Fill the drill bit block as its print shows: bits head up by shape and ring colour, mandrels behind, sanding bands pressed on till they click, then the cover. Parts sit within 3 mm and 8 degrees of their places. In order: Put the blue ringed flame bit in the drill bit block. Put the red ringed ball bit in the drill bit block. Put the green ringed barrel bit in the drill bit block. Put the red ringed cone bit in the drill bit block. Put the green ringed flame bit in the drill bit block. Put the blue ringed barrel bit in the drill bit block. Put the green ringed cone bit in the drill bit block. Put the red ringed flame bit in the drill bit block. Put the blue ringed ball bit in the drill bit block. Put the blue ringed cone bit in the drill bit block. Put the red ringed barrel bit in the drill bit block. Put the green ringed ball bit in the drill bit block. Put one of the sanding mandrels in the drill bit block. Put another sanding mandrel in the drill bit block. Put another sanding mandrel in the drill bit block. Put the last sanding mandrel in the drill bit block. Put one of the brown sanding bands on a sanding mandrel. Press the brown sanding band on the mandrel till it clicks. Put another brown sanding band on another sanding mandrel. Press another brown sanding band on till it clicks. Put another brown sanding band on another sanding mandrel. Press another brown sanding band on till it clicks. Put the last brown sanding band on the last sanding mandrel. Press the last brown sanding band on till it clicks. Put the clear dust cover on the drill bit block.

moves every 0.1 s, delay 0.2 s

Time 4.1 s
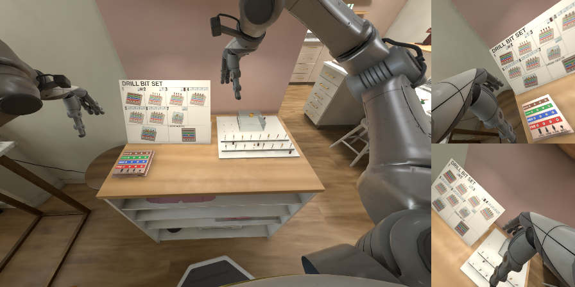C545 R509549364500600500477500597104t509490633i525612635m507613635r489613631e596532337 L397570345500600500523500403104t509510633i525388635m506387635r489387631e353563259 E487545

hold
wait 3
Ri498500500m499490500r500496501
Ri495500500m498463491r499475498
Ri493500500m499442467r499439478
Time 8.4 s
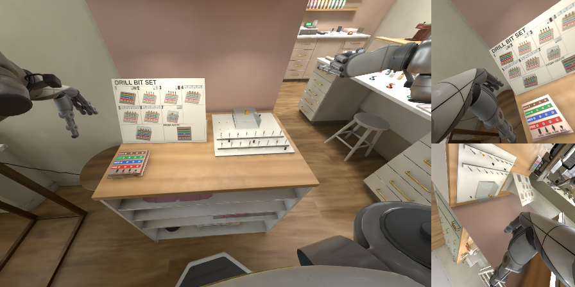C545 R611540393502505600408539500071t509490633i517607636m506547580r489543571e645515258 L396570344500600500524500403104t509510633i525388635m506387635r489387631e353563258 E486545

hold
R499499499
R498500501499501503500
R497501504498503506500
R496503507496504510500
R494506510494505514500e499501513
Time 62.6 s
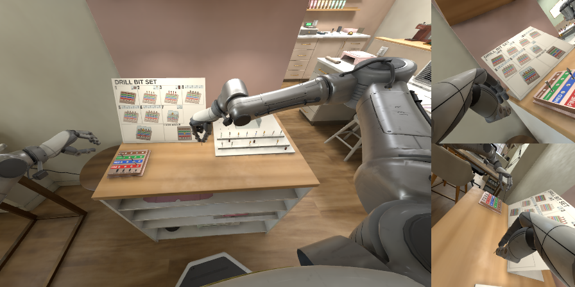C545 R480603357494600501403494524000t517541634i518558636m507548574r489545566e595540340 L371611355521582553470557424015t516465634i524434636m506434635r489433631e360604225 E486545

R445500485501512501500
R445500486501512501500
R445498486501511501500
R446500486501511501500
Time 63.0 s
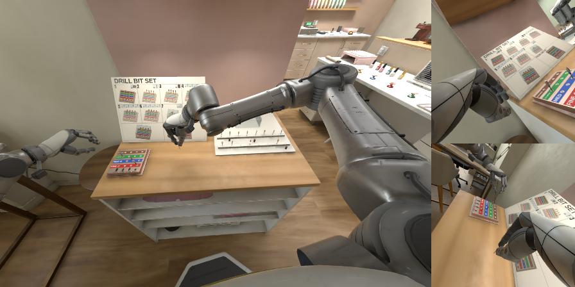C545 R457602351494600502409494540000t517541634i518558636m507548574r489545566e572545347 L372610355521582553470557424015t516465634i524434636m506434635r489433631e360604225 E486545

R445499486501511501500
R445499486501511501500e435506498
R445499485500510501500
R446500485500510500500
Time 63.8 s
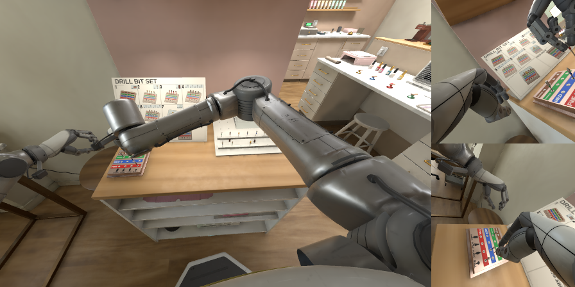C545 R413606340495600504423494564000t517541634i518558636m507548574r489545566e523553343 L372612355521582553470557424015t516465634i524434636m506434635r489433631e361604225 E486545

R494519498
R500507501
R502502500
hold
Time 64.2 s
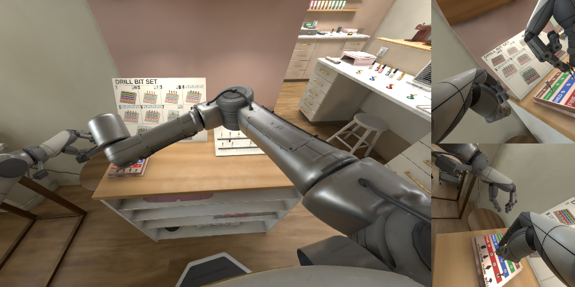C545 R407612339495600504425493566000t517541634i518558636m507548574r489545566e517556340 L372611355521582553470557424015t516465634i524434636m506434635r489433631e361604225 E486545

hold
hold
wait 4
R501501499
R501503499
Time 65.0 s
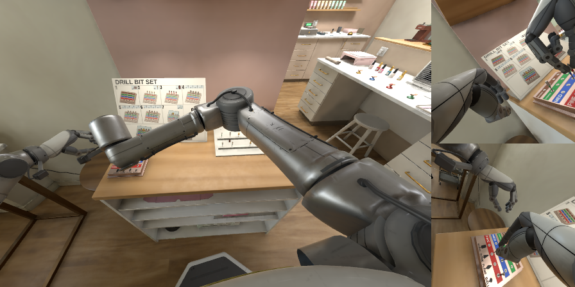C545 R407612339495600505425493566000t517541634i518558636m507548574r489545566e517557340 L372611355521582553470557424015t516465634i524434636m506434635r489433631e361604225 E486545

R501505499
R501505500
R501505500
R501505499
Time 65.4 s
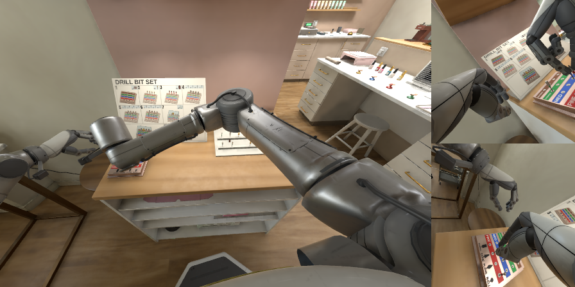C545 R407614339495600505425493566000t517541634i518558636m507548574r489545566e517558340 L372611355521582553470557424015t516465634i524434636m506434635r489433631e361604225 E486545

R502507499
R502507499
R502504500
hold
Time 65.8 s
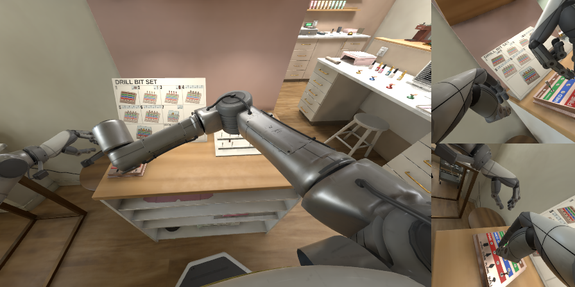C545 R407617339495600505425493566000t517541634i518558636m507548574r489545566e517560340 L372611355521582553470557424015t516465634i524434636m506434635r489433631e361604225 E486545

hold
hold
R501499499
Rt500504499i500497499
Rt500501500i500499500
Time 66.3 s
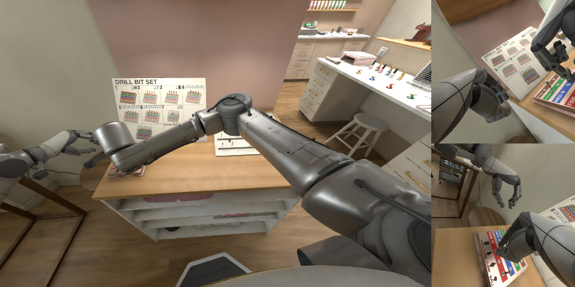C545 R407617339495600505425493566000t517541634i518558636m507548574r489545566e517561340 L372611355521582553470557424015t516465634i524434636m506434635r489433631e361604225 E486545

Rt500499500i500501500
hold
Rt500499500
Rt500499500i500501500
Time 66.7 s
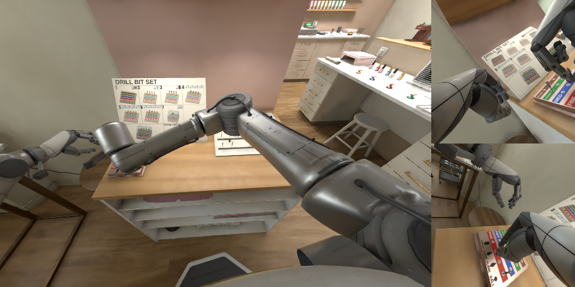C545 R407617339495600505425493566000t517539635i517559636m507548574r489545566e517561340 L372611355521582553470557424015t516465634i524434636m506434635r489433631e361604225 E486545

Rt500497500i500503500
Rt499496500i499506500m500500502r500500502
Rt499498500i499505500r500499503
Rm500500502r500499504
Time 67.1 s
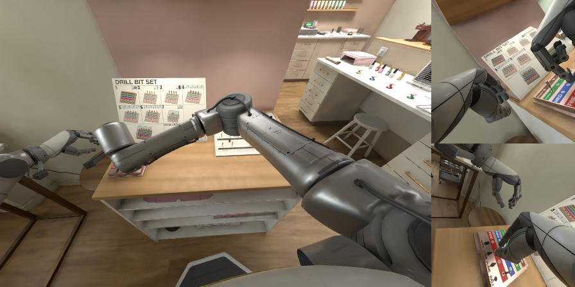C545 R407617339495600505425493566001t516537635i518561636m507548574r489545566e517561340 L372611355521582553470557424015t516465634i524434636m506434635r489433631e361604225 E486545

Rm500500502r500499503
R501498499m500500502
R501496499m500500502r500500501
R502489499m500500502r500500501
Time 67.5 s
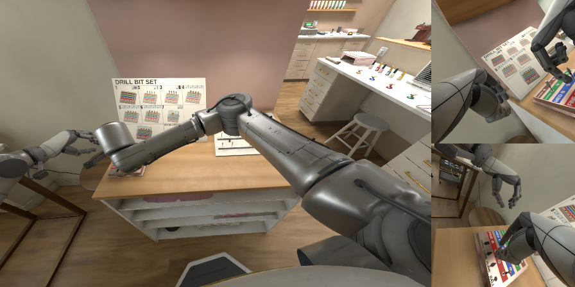C545 R407617339495600505425493566004t516536635i517565636m507548577r489543570e517561340 L372611355521582553470557424015t516465634i524434636m506434635r489433631e361604225 E486545

R505482500500499500500
R518479504500497500500m500499501e518483509
R534480509500494500500
R548487513500492500500
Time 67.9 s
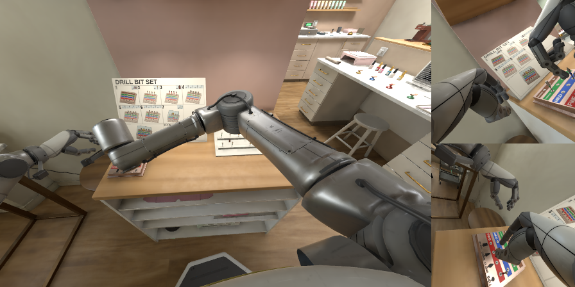C545 R408613339495600504424493565004t516536635i517565636m507548580r489543571e520557341 L372611355521582554470557424015t516465634i524434636m506434635r489433631e361604225 E486545

R555494514500491500500
R557499514499490500500e560496512
R556500515499489500500e561494508
R556500515500489499500e560493504
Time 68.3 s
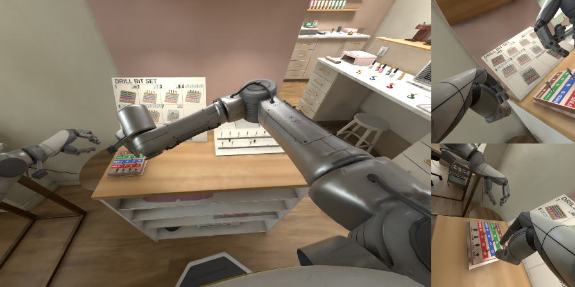C545 R427608344494600505418492556004t516536635i517565636m507547580r489543571e543553348 L372611355521582553470557424015t516465634i524434636m506434635r489433631e361604225 E486545

R557501514500488499500e560492500
R557499514499488499500e560487496 Le501501502
R557499515499488500500e559483492 Le501501502
R557500515499488500500
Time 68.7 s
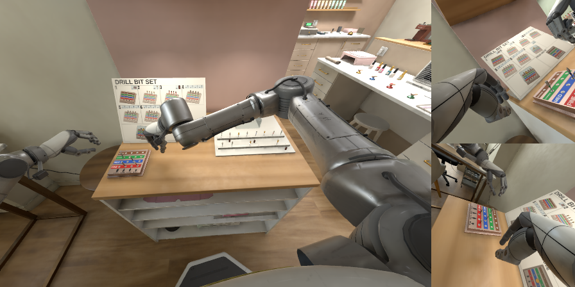C545 R450609350493600504409493542004t516536635i517565636m507547580r489543571e568550348 L372612355521582554470557424015t516465634i524434636m506434635r489433631e361604225 E486545

R557500515500487499500
R557499515500487499500
R557499515499488500500
R557499515499488500500
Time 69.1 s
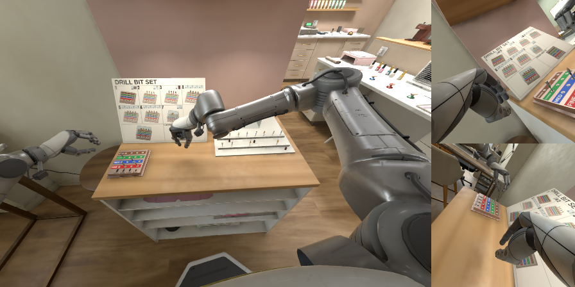C545 R472609357493600503404493525004t516536635i517565636m507547580r489543571e590542342 L372611355521582554470557424015t516465634i524434636m506434635r489433631e361605225 E486545

R557500515500488499500
R557500515500489499500
R556499515499490500500
R554500514499491500500
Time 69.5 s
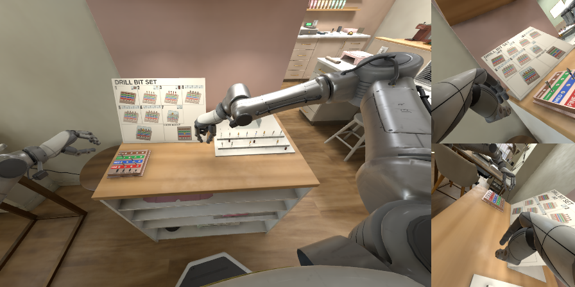C545 R495609363493600501401493509004t516536635i517565636m507547580r489543571e605533333 L371611355521582554470557424015t516465634i524434636m506434635r489433631e361605225 E486545

R549501512500491499500e522505485
R538504509500493499500e513505491
R525506506500496499500
R512505503499498499500
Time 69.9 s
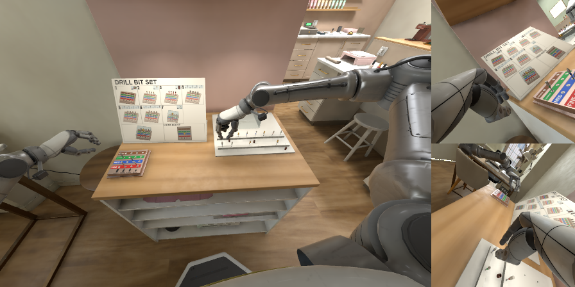C545 R515609369492600500400492496004t516536635i517565636m507547580r489543571e615535326 L371611355521582553470557424015t516465634i524434636m506434635r489433631e360605225 E486545

hold
hold
R501499499
hold
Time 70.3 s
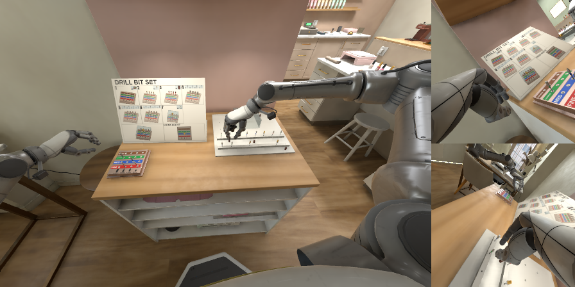C545 R520611370493600499400493494004t516536635i517565636m507547580r489543571e616536326 L371611355521582553470557424015t516465634i524434636m506434635r489433631e360605225 E486545

hold
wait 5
R501508497t500499500i500501500
R501516495
R501520495
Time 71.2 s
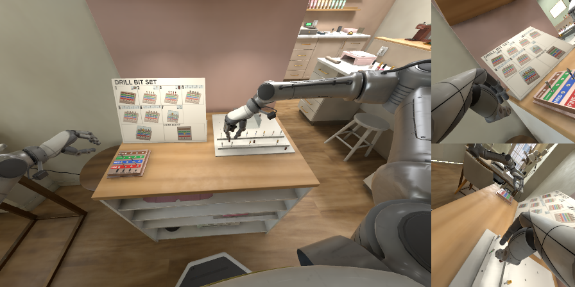C545 R520611370493600499400493494004t516536635i517565636m507547580r489543571e616536326 L371611355521582553470557424015t516465634i524434636m506434635r489433631e360605225 E486545

R500517497
R500511498
hold
hold
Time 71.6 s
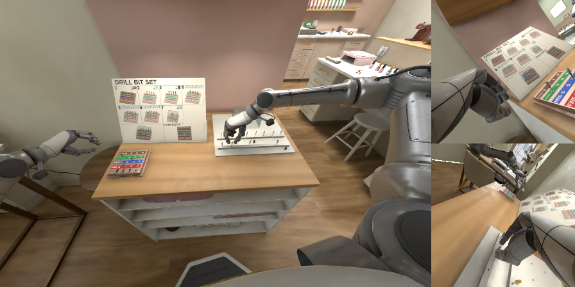C545 R520619368493600499400493494005t516535635i517566636m507547580r489543571e616540327 L371611355521582553470557424015t516465634i524434636m506434635r489433631e360605225 E486545

hold
Rt501505500i501496500
Rt501506500i501494500
Rt501506500i500494500
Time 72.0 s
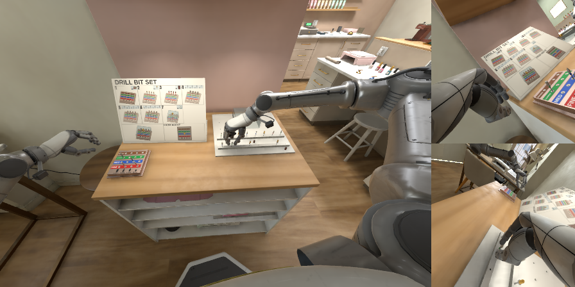C545 R520619369493600499400493494004t516536635i517565636m507547580r489543571e616540327 L371611355521582553470557424015t516465634i524434636m506434635r489433631e360605225 E486545

Rt501506500i500494500
Rt501505500i501494500
Rt500503499
Rt501505498i501495498m500500498r500500498
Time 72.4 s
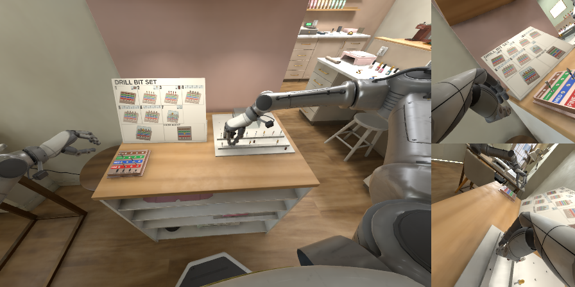C545 R520619369493600499400493494000t517542635i517559637m507547580r489543571e616540327 L371611355521582553470557424015t516465634i524434636m506434635r489433631e360605225 E486545

Rm500500497r500500497
Rm500500496r500500497
Rt500504498m500500497r500500497
hold
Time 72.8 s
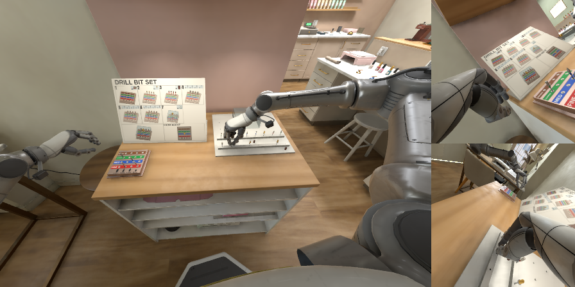C545 R520619369493600499400493494000t517542635i518559636m507547577r489543568e616540327 L371611355521582553470557424015t516465634i524434636m506434635r489433631e360605225 E486545

Rm500500498r500501498
hold
R501496499
R501489499
R499480499
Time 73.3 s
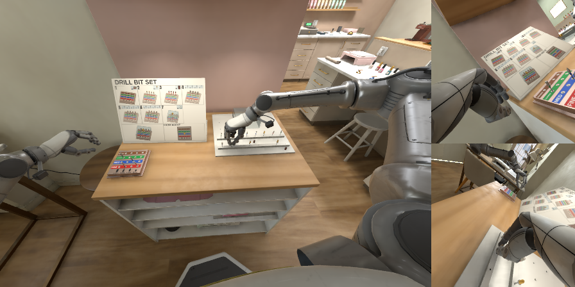C545 R520619369493600499400493494000t517542634i518558636m507547574r489544566e616539327 L371611355521582553470557424015t516465634i524434636m506434635r489433631e361605225 E486545

R497470498e498485499
R486469496500502500500
R467476494500506500500
R451486492500509500500
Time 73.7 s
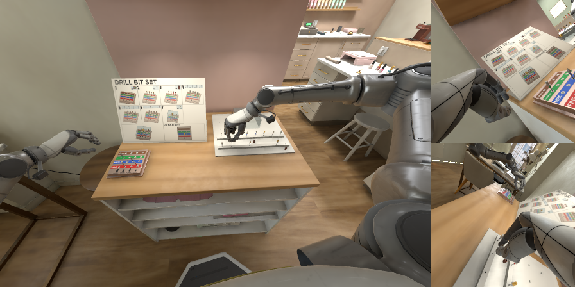C545 R519610368493600499400493494000t517542634i518558636m507547574r489544566e616534326 L371611355521582553470557424015t516465634i524434636m506434635r489433631e360605225 E486545

R444494491500511500500e465489522
R442498490501512500500
R441499489501512501500
R441499488501513501500
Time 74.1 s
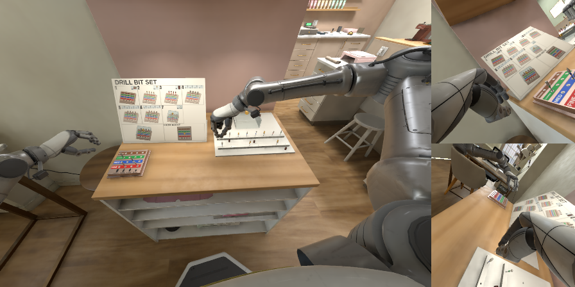C545 R499605366494600500400494507000t517542634i518558636m507547574r489544566e603529334 L371612355521582553470557424015t516465634i524434636m506434635r489433631e361605225 E486545

R442500489500514501500
R442500489501514501500
R441500490501514502500
R442500490501514502500
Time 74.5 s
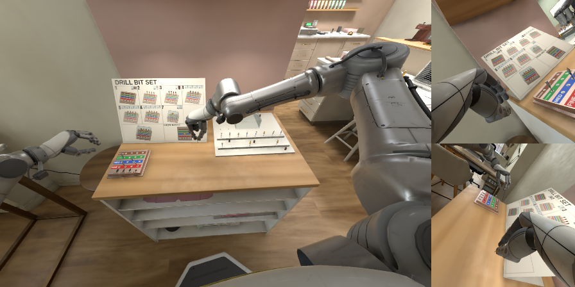C545 R475605361495600501403495525000t517542634i518558636m507547574r489544566e585535343 L372612355521582553470557424015t516465634i524434636m506434635r489433631e361605225 E486545

R443500490501514501500e441518512
R442499489501514501500
R442499490501514501500
R442500490501513501500
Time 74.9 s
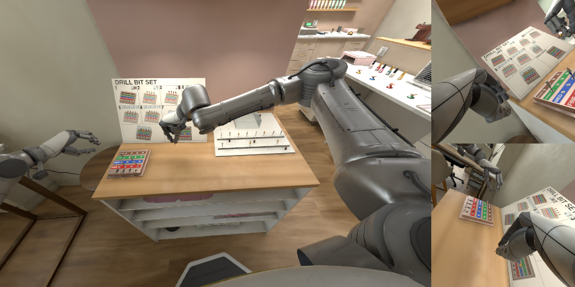C545 R451605357494600503410494543000t517542634i518558636m507547574r489544566e562542348 L372611355521582553470557424015t516465634i524434636m506434635r489433631e361604225 E486545

R442499490501512500500e434508495
R444503490501511500500e436507491
R447508491501510501500e440511488
R460516493501508501500e452517488
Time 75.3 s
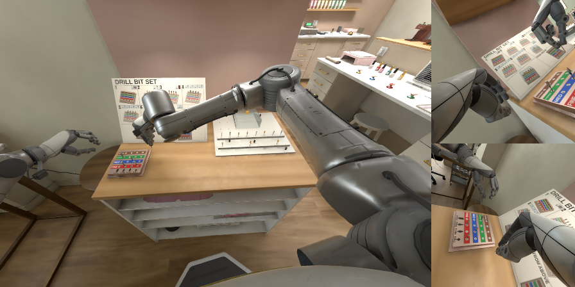C545 R427605354495600503419494559000t517542634i518558636m507547574r489544566e536546346 L372612355521582553470557424015t516465634i524434636m506434635r489433631e361604225 E486545

R478521496e473518491
R493518498
R500509499
hold
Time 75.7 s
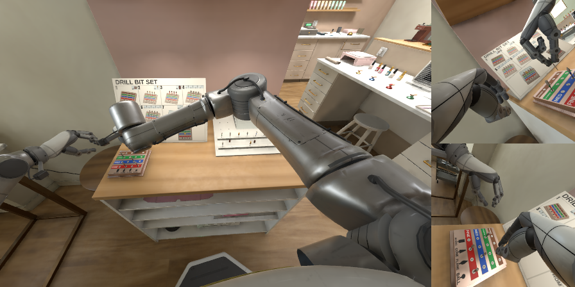C545 R413612352496600504425494566000t517542634i518558636m507547574r489544566e524551343 L372612355521582553470557424015t516465634i524434636m506434635r489433631e362605225 E486545

hold
hold
R501499500
hold
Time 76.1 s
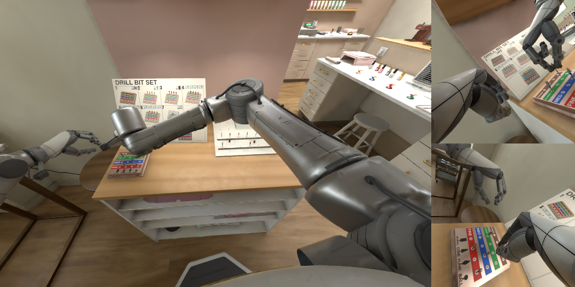C545 R413614351495600505425493566000t517542634i518558636m507547574r489544566e523552343 L372612355521582554470557424015t516465634i524434636m506434635r489433631e361605225 E486545

hold
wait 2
R501501499
R501503499
R501504499
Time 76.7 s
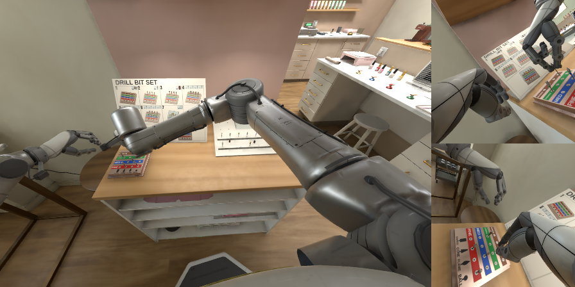C545 R413614352495600505425493566000t517542634i518558636m507547574r489544566e523553343 L372612355521582553470557424015t516465634i524434636m506434635r489433631e361605225 E486545

R501504500
R501505500
R502506499
R502507499
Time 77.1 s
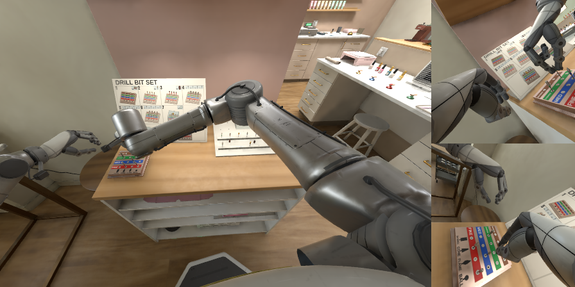C545 R413616352495600505425493565000t517542634i518558636m507547574r489544566e523554343 L372612355521582553470557424015t516465634i524434636m506434635r489433631e361605225 E486545

R502507499
hold
hold
R501499499
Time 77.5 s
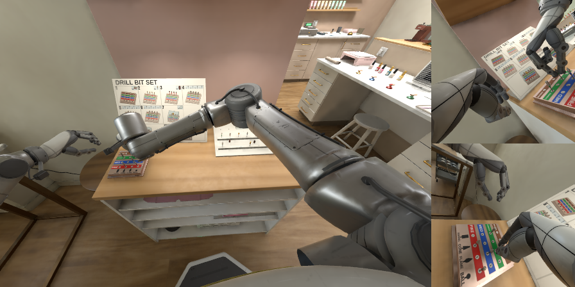C545 R413619352495600505425493565000t517542634i518558636m507547574r489544566e523556343 L372612355521582553470557424015t516465634i524434636m506434635r489433631e361605225 E486545

hold
Rt501503500i500497499
Rt500501500i500499500
Rt500500499i500501500
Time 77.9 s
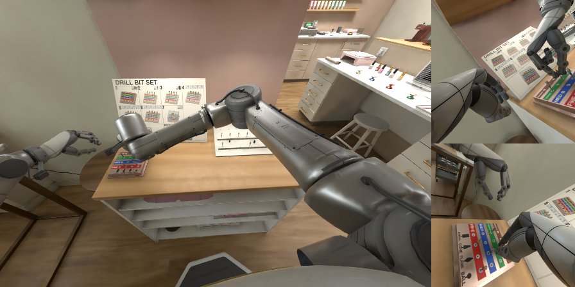C545 R413619352495600505425493565000t517542634i518558636m507547574r489544566e523557343 L372612355521582553470557424015t516465634i524434636m506434635r489433631e361605225 E486545

Rt500499500
Rt500499500i500501500
Rt500499500i500501500
Rt500497500i500503500
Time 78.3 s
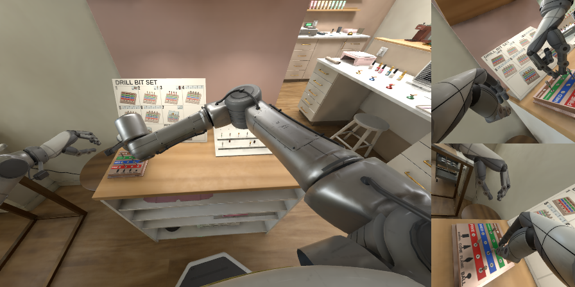C545 R413619351495600505425493565000t517541634i518559636m507547574r489544566e523557343 L372612355521582553470557424015t516465634i524434636m506434635r489433631e361605225 E486545

Rt499496500i499506500m500500502r500500502
Ri499505500r500499503
Rm500499503r500499504
Rm500500502
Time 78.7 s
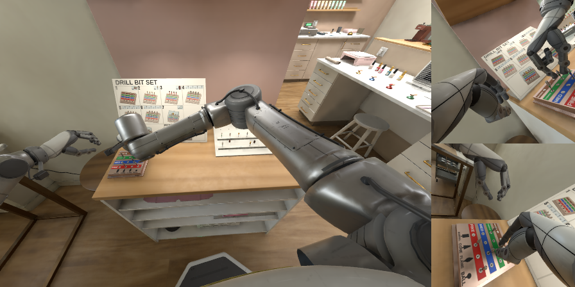C545 R413619352495600505425493565002t516537634i517564636m507547575r489544567e523557343 L372612355521582553470557424015t516465634i524434636m506434635r489433631e361605225 E486545

R501498499m500500502r500500502
R501496499m500500502
R501490499m500500502r500500501
R504482500
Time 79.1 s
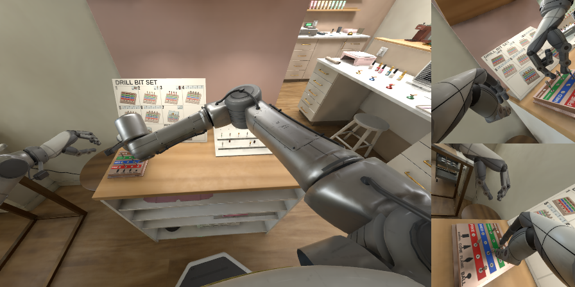C545 R413619351495600505425493566003t516537634i517565636m507547578r489543570e523556343 L372612355521582553470557424015t516465634i524434636m506434635r489433631e361605225 E486545

R514476502500498500500m500501501
R528475504500495500500e528480510
R541483507500492500500e542484512
R550493508499490500500e553491512
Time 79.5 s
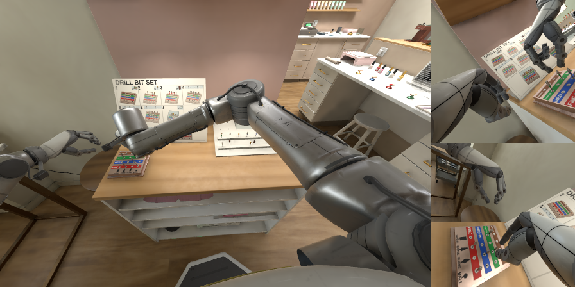C545 R416612352495600505424493564003t516536634i517565636m507547580r489543571e530550345 L372612355521582554470557424015t516465634i524434636m506434635r489433631e361605225 E486545

R555499509499488500500e558494509
R556500509499487500500
R555500509500486499500
R555500509500486499500
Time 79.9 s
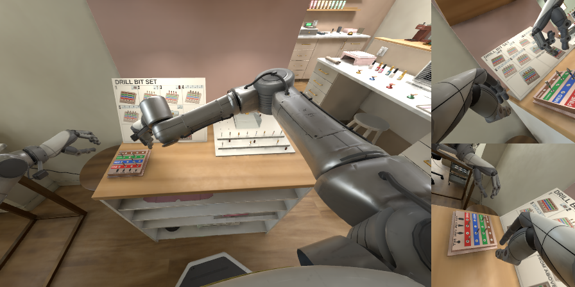C545 R436609356494600504415492552004t516536634i517565636m507547580r489543571e552547348 L372612355521582554470557424015t516465634i524434636m506434635r489433631e361604225 E486545

R555500509499486500500
R556500509499486500500e549481491
R556500509499486499500e545474488
R555499510499486499500e539471486
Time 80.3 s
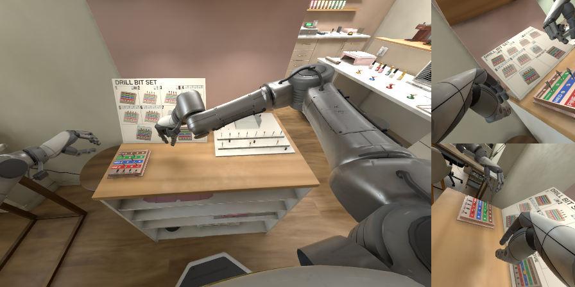C545 R458609360493600503407492535004t516536634i517565636m507547580r489543571e575542346 L372612355521582554470557424015t516465634i524434636m506434635r489433631e361605225 E486545

R555500510499486500500e536471484
R555499510500487500500
R556500509500487499500
R555500509499488499500
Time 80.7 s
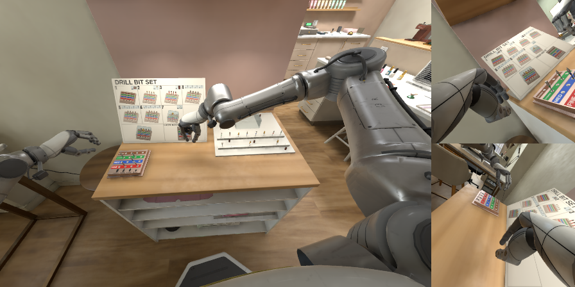C545 R480609364493600501402492516004t516536634i517565636m507547580r489543571e592531340 L372612355521582554470557424015t516465634i524434636m506434635r489433631e361605225 E486545

R552500508499489500500
R547501507499490500500
R536504506500492499500
R524507503499495499500
